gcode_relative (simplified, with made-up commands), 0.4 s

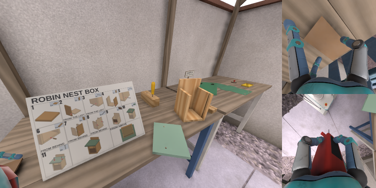R 328 -190 1171, -1 2 -100, 99 -17 -1, 34, tips 0 -25 122, 22 0 122, 0 23 122, -25 0 122. L -11 583 908, 0 0 -100, -44 -90 -1, 72, tips 0 45 124, 92 0 112, 0 -40 124, -95 0 110. Base. Head 35 25. Camera 151 53 1270, 74 52 -42, 57 -82 0

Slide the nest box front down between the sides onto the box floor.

T1 G91 G1 X0.0 Y0.0 Z0.0 A0.0 B0.0 C0.0 S19.5
T2 G91 G1 X3.7 Y-2.0 Z-26.6 A0.0 B0.0 C-0.5 S100.0
T2 M100 (index) -1.7 0.0 1.5
